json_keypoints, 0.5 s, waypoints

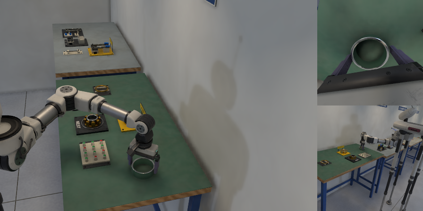R 733 62 30, 0 0 -100, -77 64 0, 110. Base. Camera 445 -876 955, 29 80 -53, 95 -30 6
{"arm": {"points": [732.9, 61.6, 150.4, 782.9, 20.1, 30.5, 683.5, 103.4, 30.3]}, "base": [0.0, 0.0, 0.000]}

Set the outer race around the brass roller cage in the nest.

{"arm": {"points": [732.8, 61.7, 150.2, 774.4, 26.3, 30.4, 692.2, 97.3, 30.1]}, "base": [-0.5, 0.2, 0.000]}
